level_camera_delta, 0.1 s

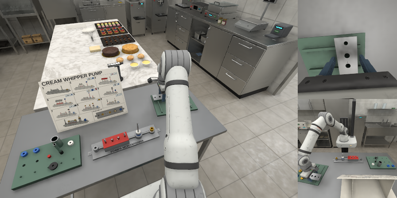R 91 677 751, 0 100 0, -21 0 98, 68. Base. Camera 715, 0 68 73, 100 0 0

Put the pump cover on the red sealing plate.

R500499500500500500480
